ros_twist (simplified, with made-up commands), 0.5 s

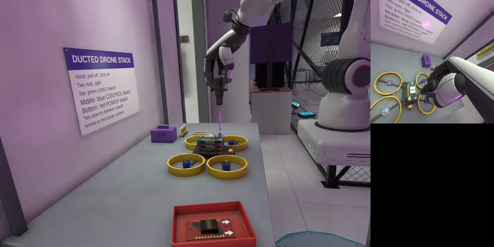R 488 71 1143, 1 1 -100, 82 -58 0, 26, tips 21 43 176, 33 91 178, 9 88 178, -15 61 80, -32 59 72. Base. Camera 383 887 1215, 28 -93 -25, -96 -27 -8

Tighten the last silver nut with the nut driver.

twist: {linear: {x: 0.001, y: 0.001, z: -0.002}, angular: {x: 0.02, y: 0.02, z: -1.96}}
gripper: {position: 0.011}
thumb: {thumb_x: 0.000, thumb_y: 0.000, thumb_z: 0.000}
index: {index_x: 0.000, index_y: 0.000, index_z: 0.000}
middle: {middle_x: 0.000, middle_y: 0.000, middle_z: 0.000}
ring: {ring_x: 0.000, ring_y: 0.000, ring_z: 0.000}
little: {little_x: 0.000, little_y: 0.000, little_z: 0.000}
cmd_vel: {linear: {x: 0.000, y: 0.000}, angular: {z: 0.000}}
